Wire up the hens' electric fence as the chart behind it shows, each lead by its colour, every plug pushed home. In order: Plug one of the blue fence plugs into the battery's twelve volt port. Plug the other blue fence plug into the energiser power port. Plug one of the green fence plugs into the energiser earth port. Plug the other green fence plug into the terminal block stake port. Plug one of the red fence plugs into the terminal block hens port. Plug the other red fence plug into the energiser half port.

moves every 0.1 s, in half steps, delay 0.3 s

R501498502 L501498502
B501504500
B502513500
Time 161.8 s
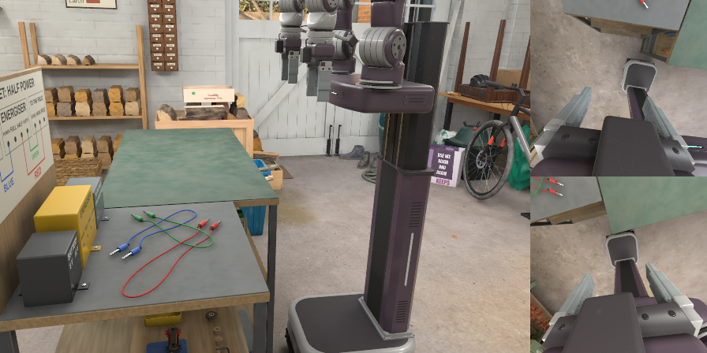C518 R521535597499600499484501599094e555432638 L535538525499600500484500599094e573430554

B504525500
B506537501
B507548501
B508555501
B509560500
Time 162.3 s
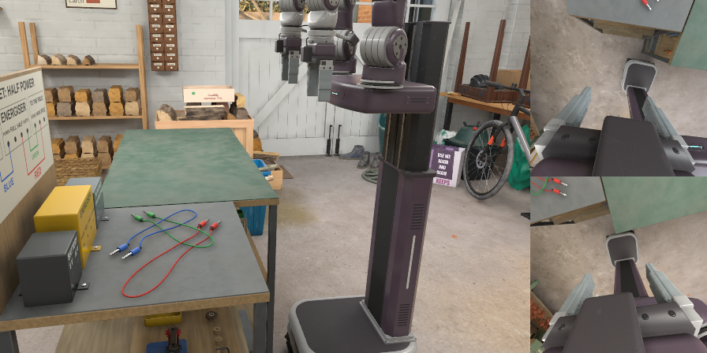C518 R521535586499600499484501599094e554432628 L536538513499600499484501599094e573430544

R501500502 B509560500
B509559501
B508553501
B507546501
B505536501
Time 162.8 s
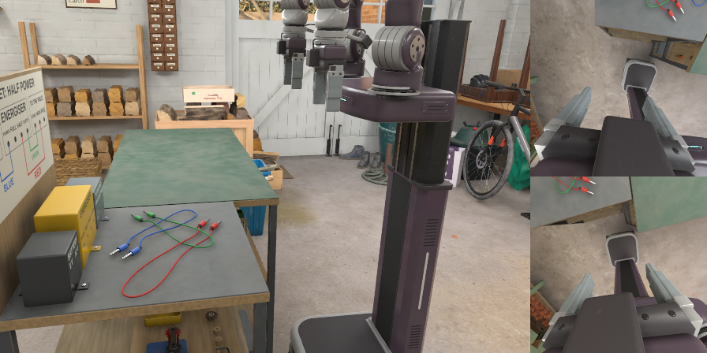C518 R522535552499600500484500599094e555432596 L536539479499600500484500599094e573430512

B504525500
B502512500
B503507500
B507512500
B513523500
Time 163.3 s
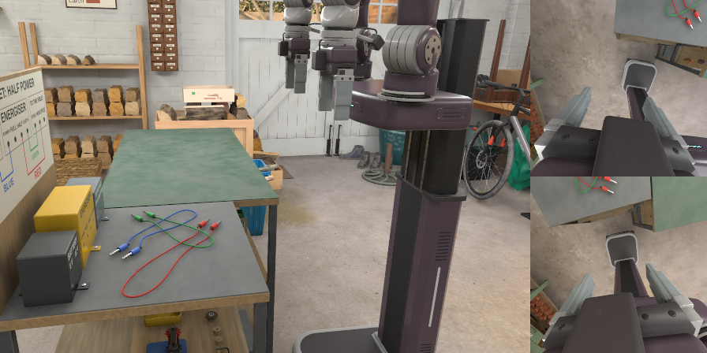C518 R522535537499600500483500599094e555432579 L536539465499600500483500599094e574430496

B519533501
B524542501
B528549501
B531554501
B532556501
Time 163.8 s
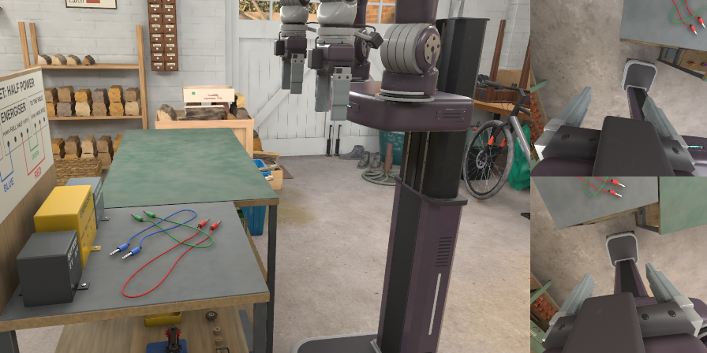C518 R517535524499600499483501599094e549432564 L532538451499600499483500599094e568430480

B532556500
B531554500
B528550501
B524543501
B520535501
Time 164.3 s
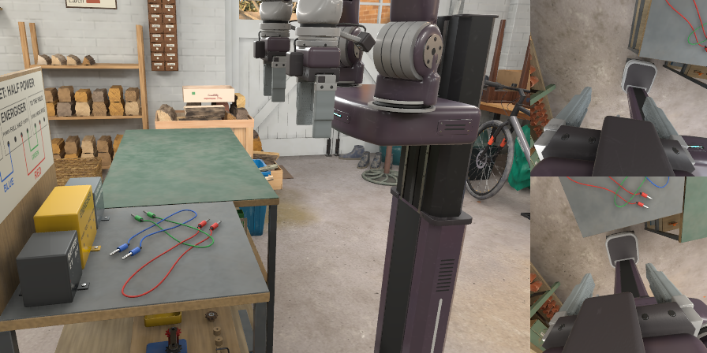C518 R504535488499600500483500599094e538432532 L518539415500600500483500599094e557430448

B515526500
B509515500
hold
hold
hold
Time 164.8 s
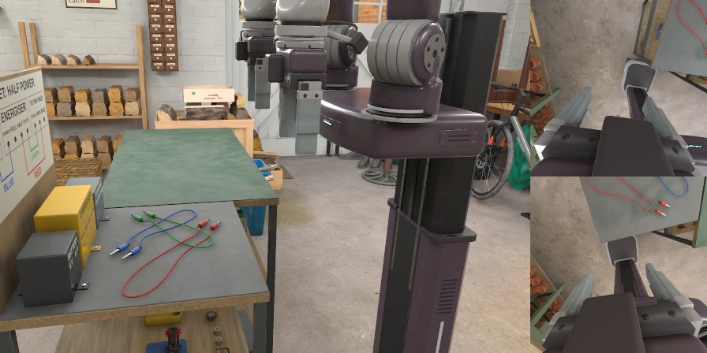C518 R498535472500600500483500599094e531432514 L513539400500600500483500599094e551430431

hold
hold
hold
hold
hold
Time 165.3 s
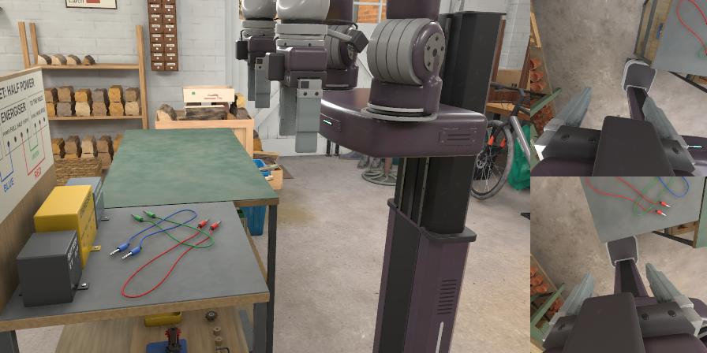C518 R498535473499600499483500599094e531432514 L513538400499600500483500599094e550430430

hold
R502502503 L502500503
R501512502e500514500 L501512502e500514500
R500528500e501530502 L500528500e500530500
R501542502e500542500 L500542500e499542498
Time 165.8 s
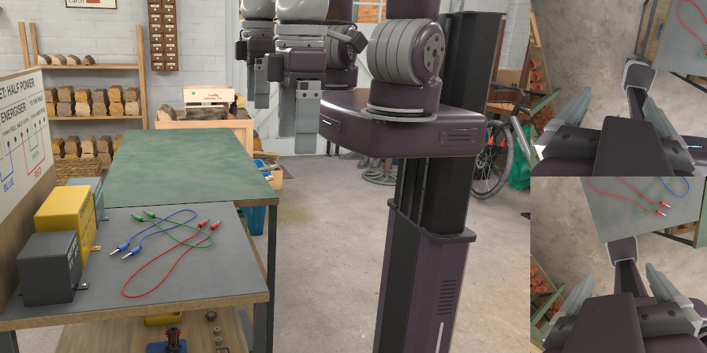C518 R498535473499600499483501599094e531432513 L513539400499600500483500599094e550430430

R501550502e497544495 L501550502e494546495
R500548503e497544495 L500548503e495544496
R500544503e499542498 L500542503e499542498
R501540502e501542502 L501538502e501542502
R501536502e502542503 L502536503e504542502
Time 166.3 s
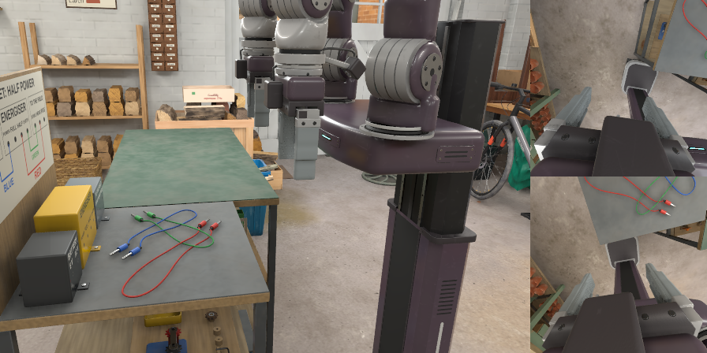C518 R498547472500600500483500599094e530442513 L513550400500600500483500599094e549440429

R501528502e506540508 L502528503e509540506
L501514502e506524505
L501502502
hold
R501502502
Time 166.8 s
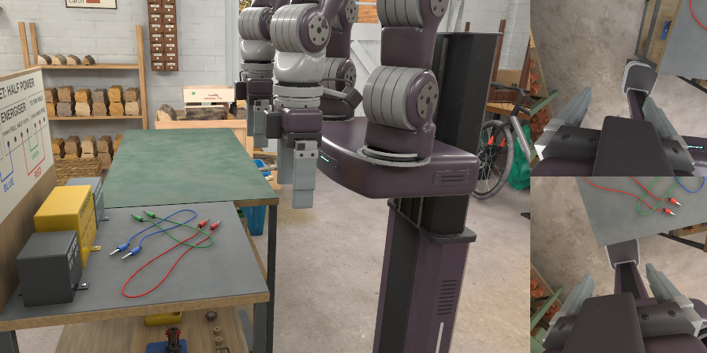C518 R498555473499600499483500599094e531452514 L513558400499600500483500599094e550450430

hold
R500500503
R489508505
R477518509500500500491
R455536517498496501500
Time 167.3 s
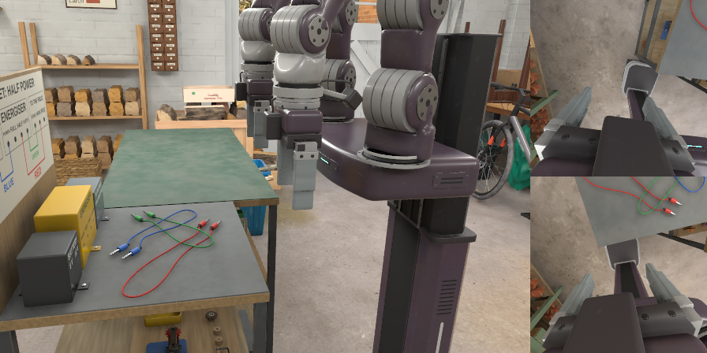C518 R498555473499600499483500599094e531452514 L513558400499600500483500599094e550450430

R433554523500494503490
R421564526499490506500
R416566527499484506488
R416566527497478507500
R418566526499474508489
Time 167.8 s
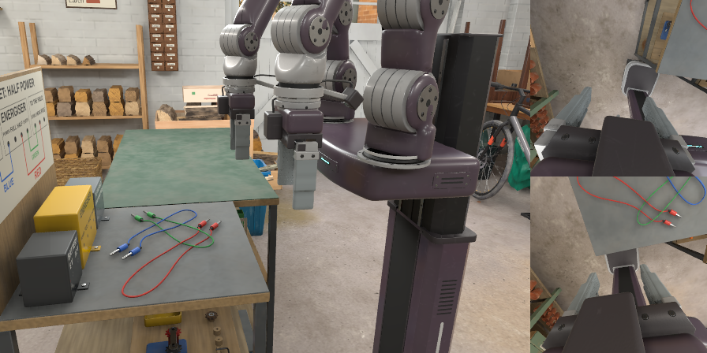C518 R482568477498600499477501597063e520457508 L513558400499600500483500599094e550450430

R420566525499470508500
R421564523497466507489
R423562522497464507500
R426560520497462507492
R429560518497460507500
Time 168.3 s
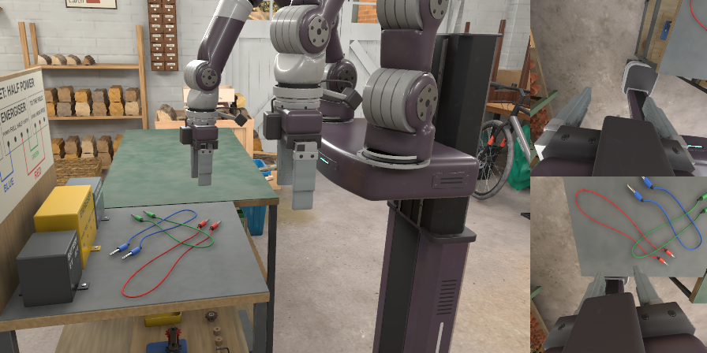C518 R460586483495600496451501587041e500471505 L513558400499600500483500599094e550450430

R431558517496458508495
R436552513492460510500
R444546510488464511500
R453540506486468512500
R458534503485474513500
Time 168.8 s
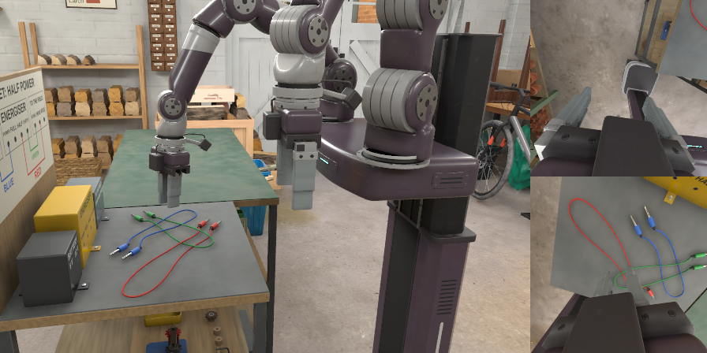C518 R441602487492599489423501564028e485487508 L513558400499600500483500599094e550450430

R464530501482480513500
R466526500482484513500
R464526498480488514500
R466528497479490512500
R469526497482494510500
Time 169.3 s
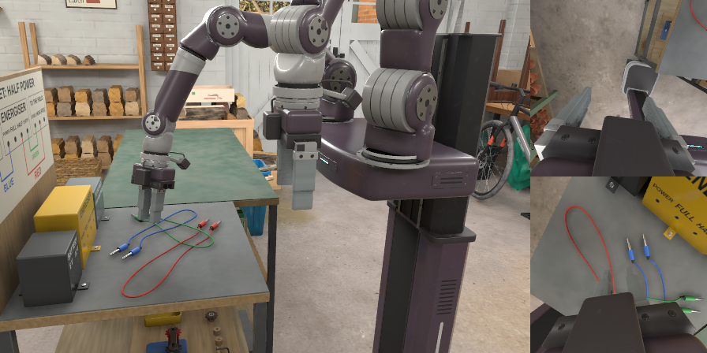C518 R430611488486595473412500547028e478498513 L513558400499600500483500599094e550450430

R473522497489498508500
R486514498493500505500
hold
hold
hold
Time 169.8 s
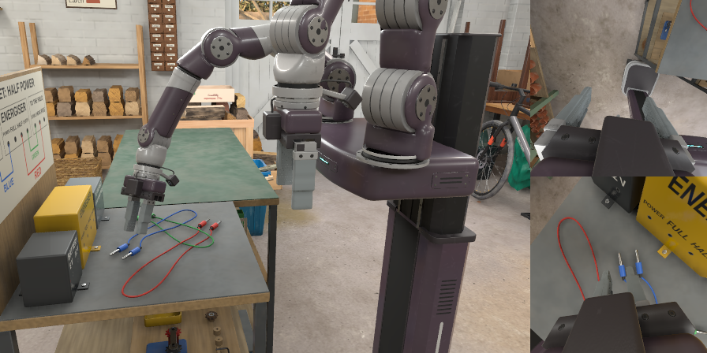C518 R424617487482591462410500544028e475509517 L513558400500600500483500599094e550450430

R502498499
hold
R501504502
R502516506
R502528506
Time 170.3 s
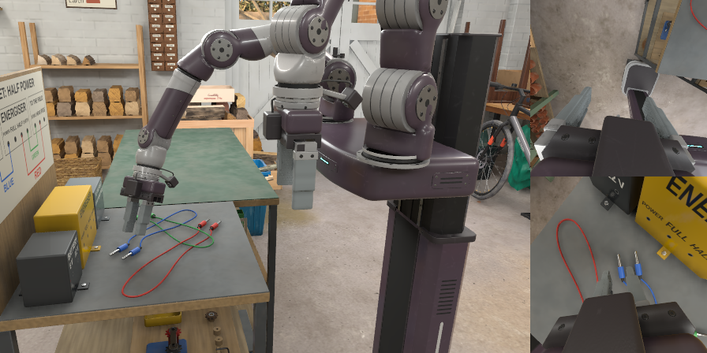C518 R424617487481591462410500544028e476509517 L513558400500600500483500599094e550450430

R502538506
R502540506
R502530503
R501518502
R502510499
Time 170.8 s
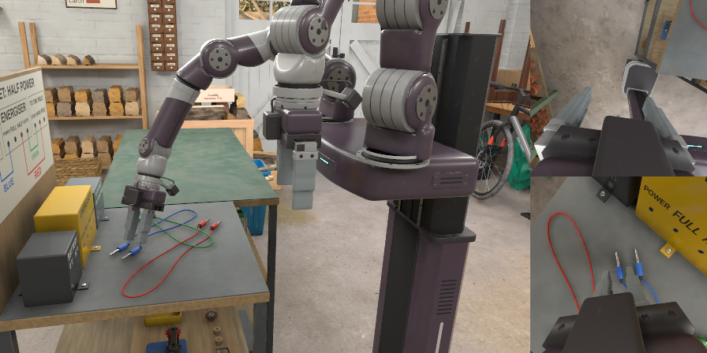C518 R424625488482591462410500544028e474517518 L513558400500600500483500599094e550450430

R503508500
R501508502
R501506502
hold
hold
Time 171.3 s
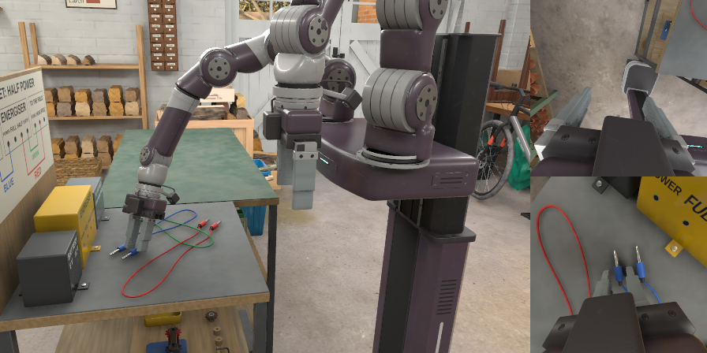C518 R424629488481591462410500544028e474520518 L513558400499600500483500599094e550450430

hold
R503500500500500500472
hold
hold
hold
hold
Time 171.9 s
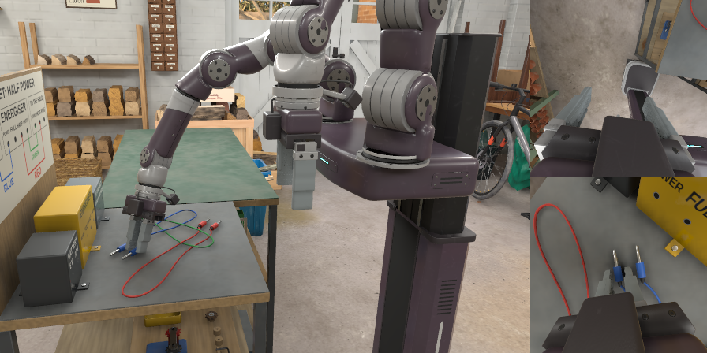C518 R423629488481591462410500544013e474521518 L513558400500600500483500599094e550450430

hold
R502482499
R500462497
R499436488502504499500
R501422480503508498500
R502430472508516497500
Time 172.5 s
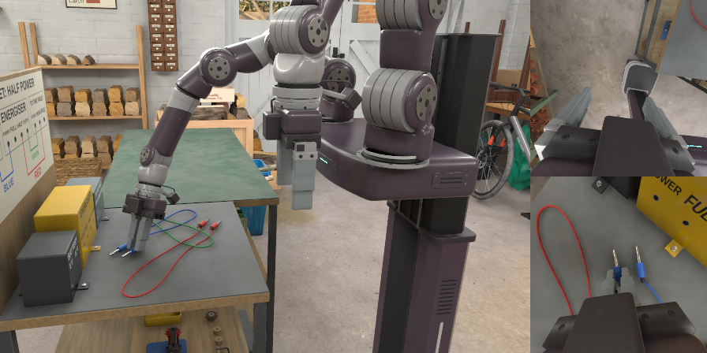C518 R423624487481591462410500544013e474517518 L513558400500600500483500599094e550450430

R500450466508522494500
R499468467508524494500
R498478470508524494500
R501488470507526495500
R501492470507528495500
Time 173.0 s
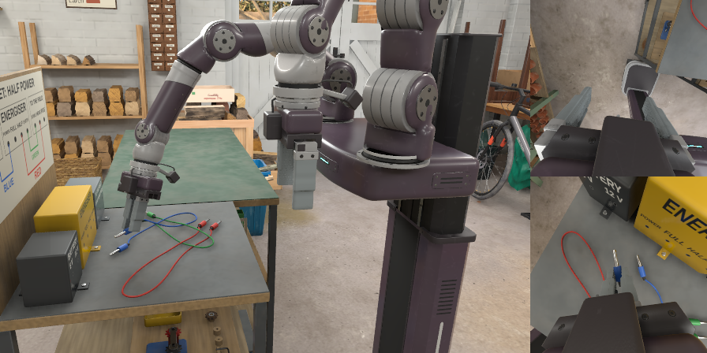C518 R423610479479594472419500559013e477503510 L513558400500600500483500599094e550450430

R501496470505528497500
R501500470503530498500
R501504467502534496500
R499506467500538497500
R497510468500542500500
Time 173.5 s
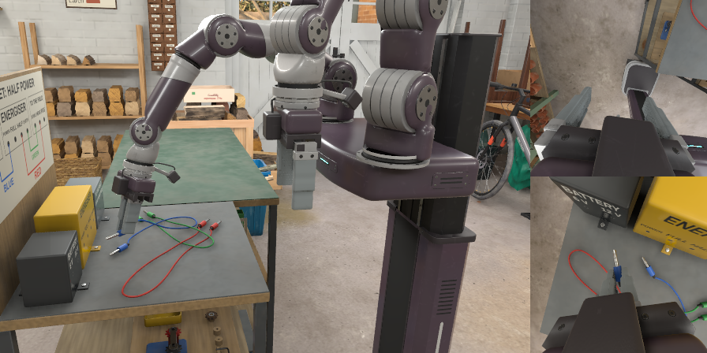C518 R423610471477596482438499578013e478502501 L513558400500600500483500599094e550450430

R499516471500542503500
R496520473497540507500
R491522477495536511500
R487524482495524513500
R482522488496512515500
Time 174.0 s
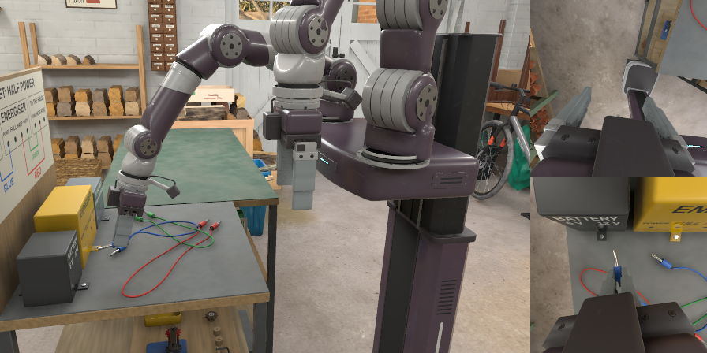C518 R422613463471595490467500594013e480508493 L513558400500600500483500599094e550450430

R481514491498504511500
R482506495
R487502499
R493498500498500501500
R498498501
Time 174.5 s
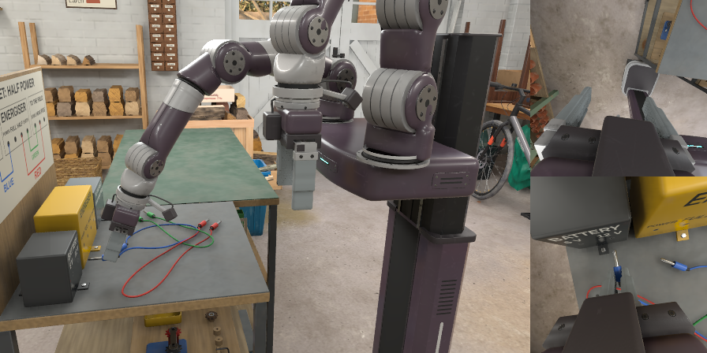C518 R417619459462592492478500598013e481516490 L513558400499600500483500599094e550450430

hold
R500498503
hold
R501498502
hold
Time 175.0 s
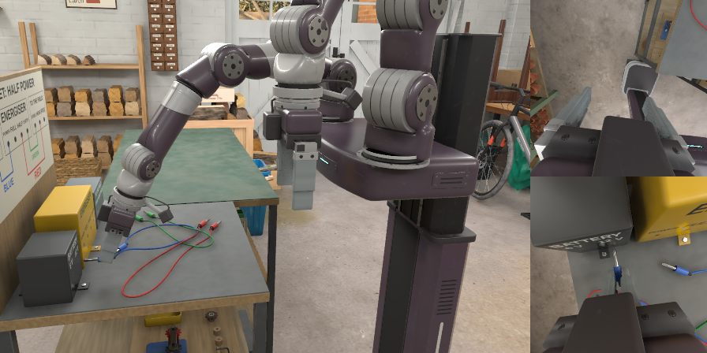C518 R416619459462592491478500598013e480517490 L513558400500600500483500599094e550450430

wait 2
R502496503
hold
R504496502
R504498502
hold
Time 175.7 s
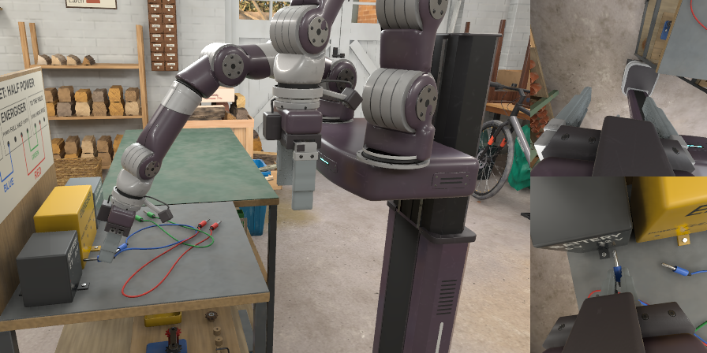C518 R416618459462592491478500598013e480516490 L513558400500600500483500599094e550450430

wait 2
R498498501
R496498501
R492498499
R490498497500502500500
R492498499
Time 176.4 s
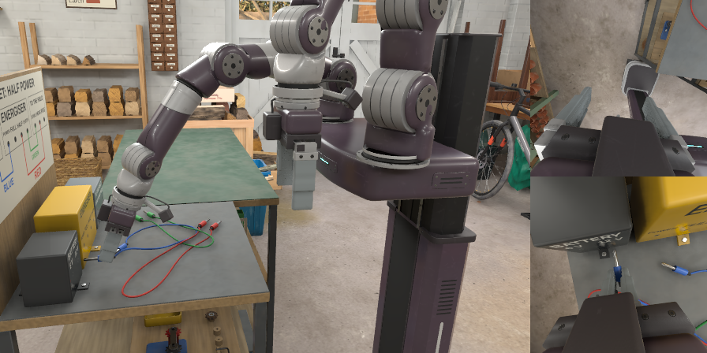C518 R416619459462592491478500598013e480517490 L513558400500600500483500599094e550450430

R492498499
R490496500
R491498501
R490498500
R490498500
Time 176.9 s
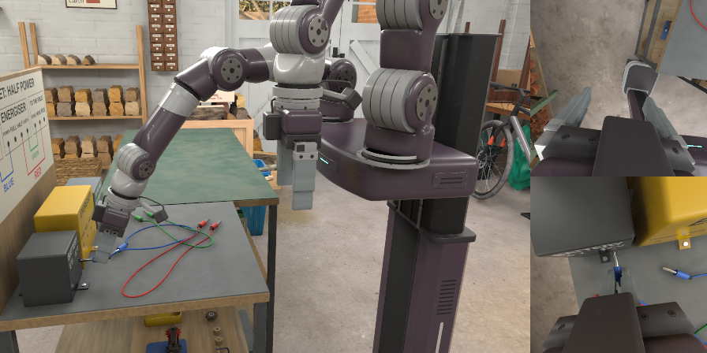C518 R413618458462592492479500598013e479519490 L513558400499600500483500599094e550450430

R490498500
R490498500
R489498498
R487498499
R487498499
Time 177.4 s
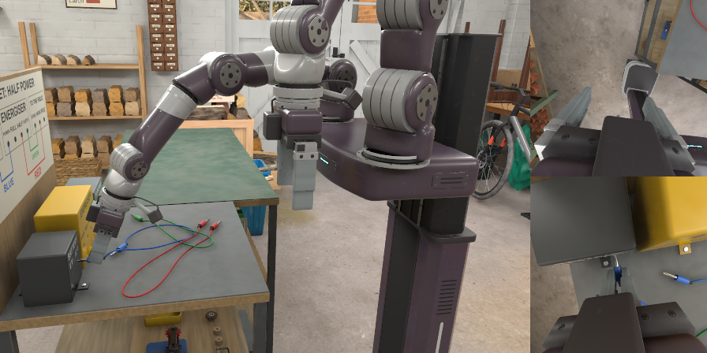C518 R411618457462592492479500598013e479522490 L513558400499600500483500599094e550450430

R487498499
R486498498
R482498498
R478496496
R478496496498500501500
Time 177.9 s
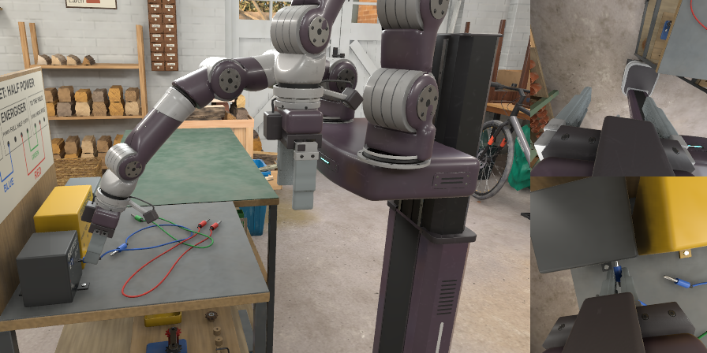C518 R409618457463593492479499598013e478525491 L514558400499600500483500599094e550450430

R481496497
R486496498
R493496500500500503500
R496496501
hold
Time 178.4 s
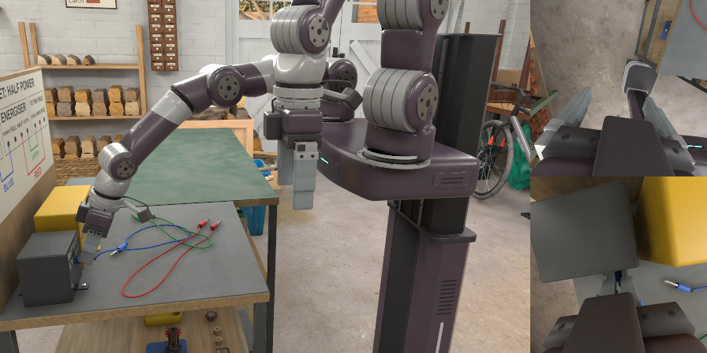C518 R406618456464593492479500598013e478529491 L513558400499600500483500599094e550450430

hold
hold
R500496500498500501515
R504494502
R506486505
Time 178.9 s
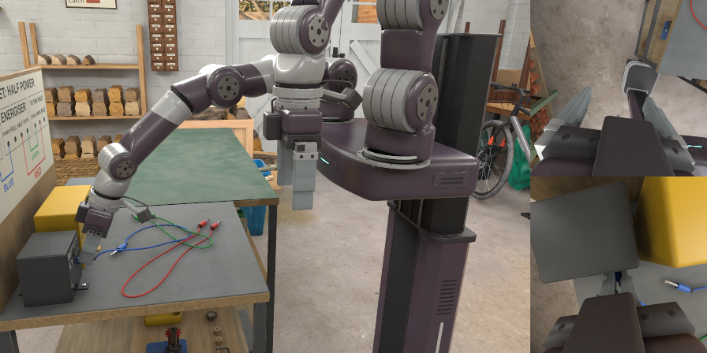C518 R406618456464593493479500598013e478528491 L513558400499600500483500599094e550450430

R510476510501498502500
R513468525500492500500
R516464540500484500500
R514470549500474500500
R512480548500466500500
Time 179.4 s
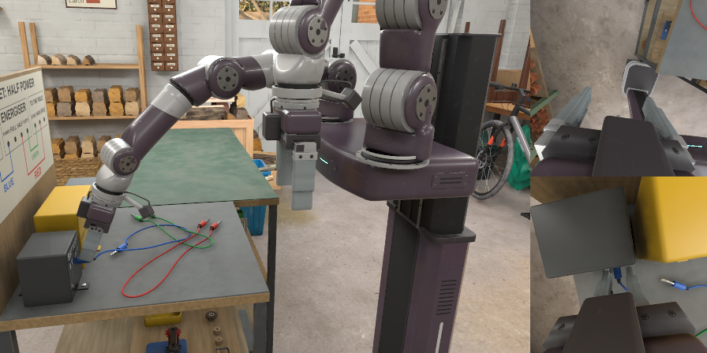C518 R408614459463593491476500597028e478520492 L513558400500600500483500599094e550450430

R509488545500464497500
R508492539500464497500
R507494534499464498500
R508498536500464500500
R509500540500460500500
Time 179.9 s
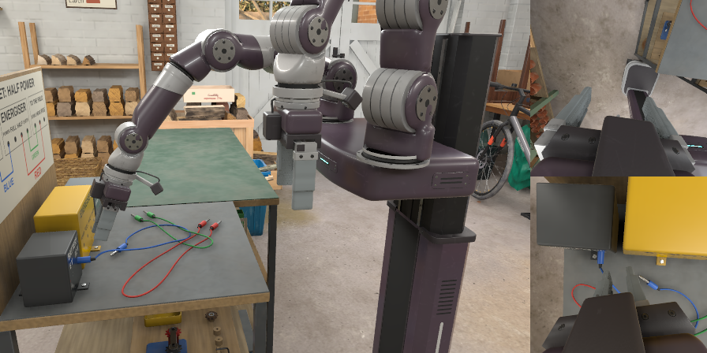C518 R410609471468593480446500584028e476508501 L513558400500600500483500599094e550450430

R508502543500454500500
R508506550502446499500
R510512556502442499500
R511522558499446498500
R509532555499456498500
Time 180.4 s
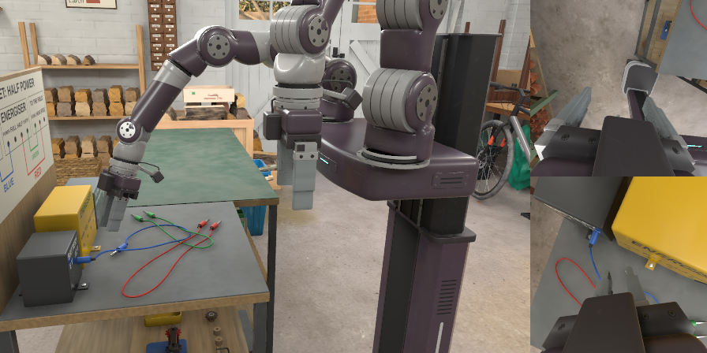C518 R412610481478593471419499559028e473508512 L513558400499600500483500599094e550450430

R506532537500474500500
R503526518
R503514505
hold
hold
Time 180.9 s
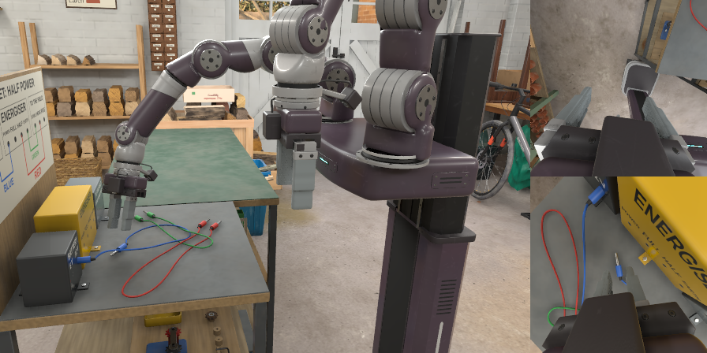C518 R413618492489593465405500531028e470516520 L513558400500600500483500599094e550450430

hold
R504510502
R504522502
R504532502
R504536502502502499500
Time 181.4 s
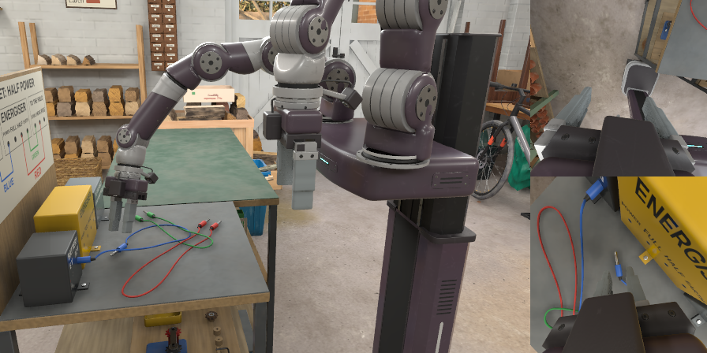C518 R414620493489593465405500531028e469517520 L513558400500600500483500599094e550450430

R504536502
R503526500
R503516500
R501508502
R501504502
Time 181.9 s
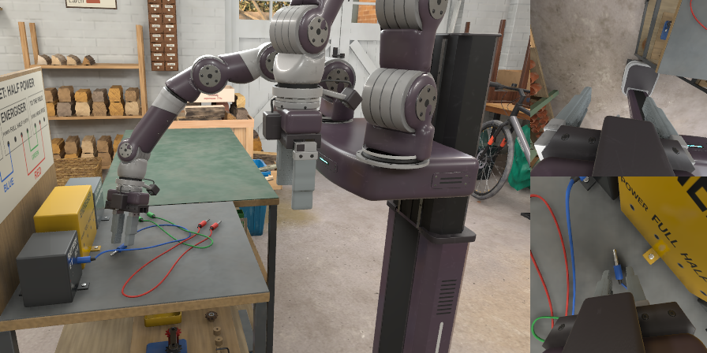C518 R414629493489594466405500532028e469525520 L513558400500600500483500599094e550450430

hold
hold
R501502502500500500473
hold
hold
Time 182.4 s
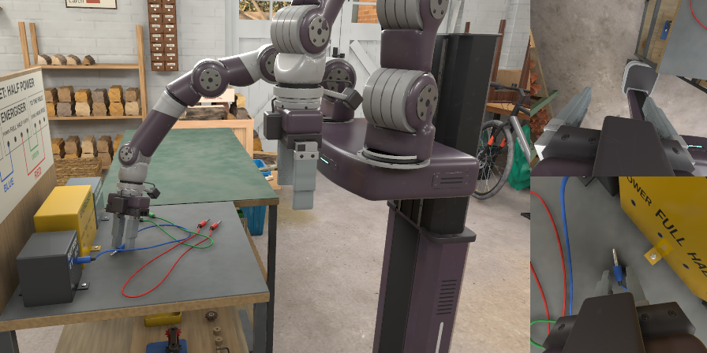C518 R414630493489593466405500532027e469527520 L513558400499600500483500599094e550450430

hold
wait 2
R506484501500500500500
R507464500
R511434495503506500500
R516416489505516497500
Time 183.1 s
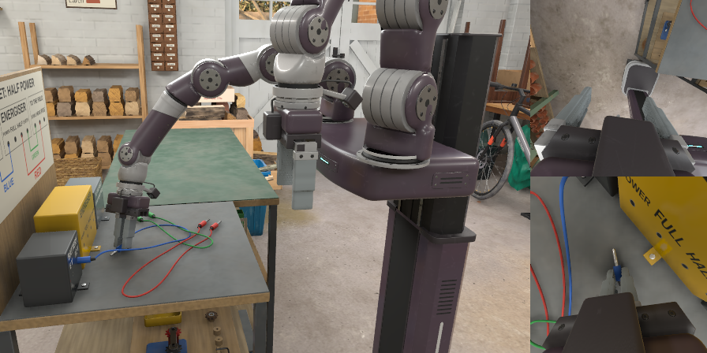C518 R414629493489593466405500532013e469525520 L513558400500600500483500599094e550450430

R515424480508528494500
R513448474510540493500
R509470471510546493500
R506486474508548494500
R504498475507550495500
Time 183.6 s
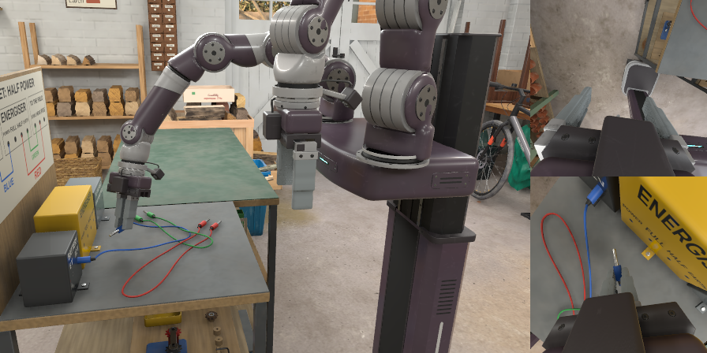C518 R417613490485595472411500546013e473507515 L513558400500600500483500598094e550450430

R503504476503552498500
R504508478502554499500
R501512480501552502500
R500516483499550506500
R495518486496546508500
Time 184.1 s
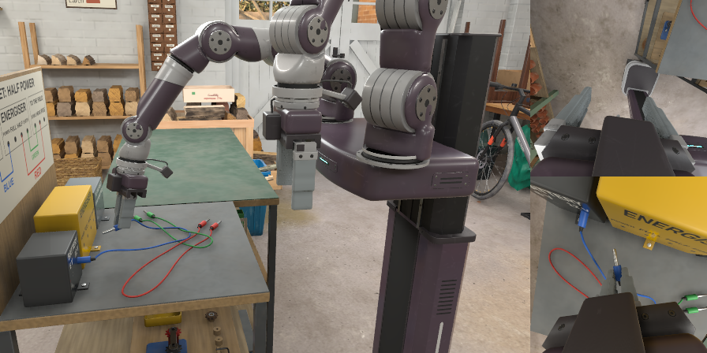C518 R418611482480597486442500581013e475505506 L513558400500600500483500599094e550450430

R489522488496532512500
R483524490496518515500
R480516492496510512500
R482508495
R486500498
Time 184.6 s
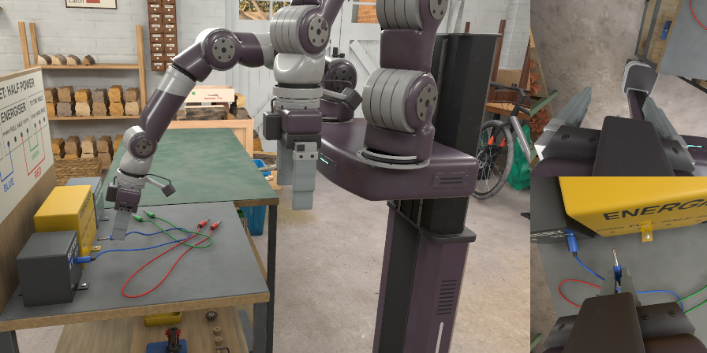C518 R416617478470595493476499597013e476511501 L513558400500600500483500599094e550450430

R493500500
R496498501
hold
hold
hold
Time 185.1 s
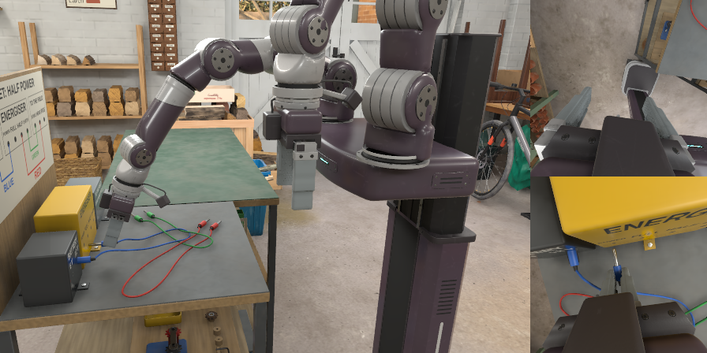C518 R412619476466594493479500598013e476514500 L513558400500600500483500599094e550450430

R498496501
R494496502
R491496501498500501500
R491498501
R491498501
R490498500
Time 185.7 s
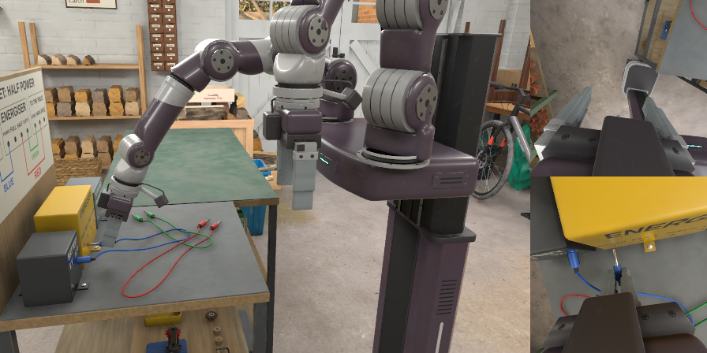C518 R410618476466594493479500598013e475515501 L513558400500600500483500599094e550450430

R489498498
R490498500
R492498499
R489498498
R486498498
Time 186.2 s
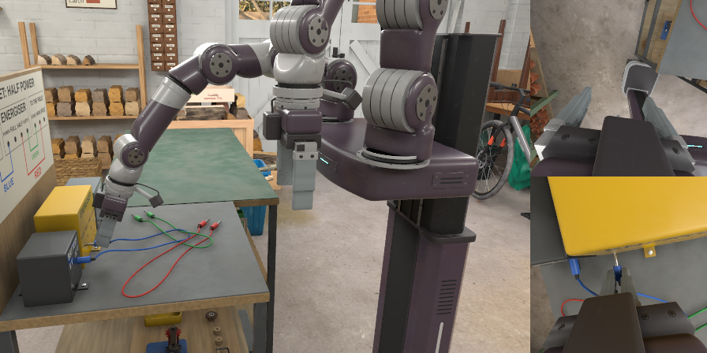C518 R408619476466594492479500598013e474517501 L513558400500600500483500599094e550450430

R484498499
R487498499
R486498498
R483498497498500501500
R481496497
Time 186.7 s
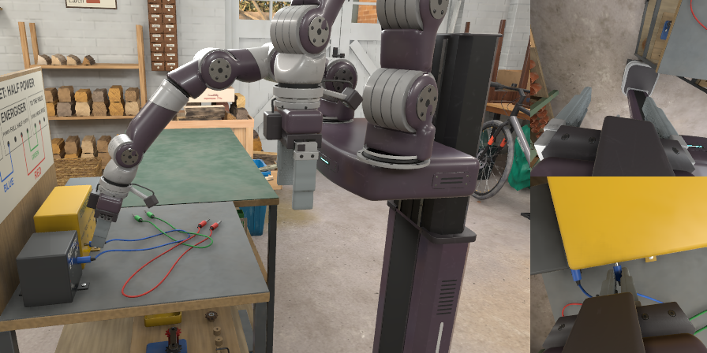C518 R406619476466594492478500598013e474520501 L513558400499600500483500599094e550450430

R475496496
R475496496500500503500
R478496496
hold
R489496498
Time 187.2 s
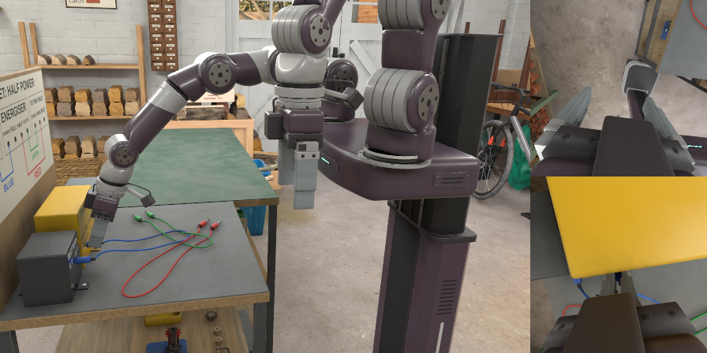C518 R403619475467594492478500598013e473524501 L513558400499600500483500599094e550450430

R492496499498500504500
hold
hold
hold
R498496501500500503515
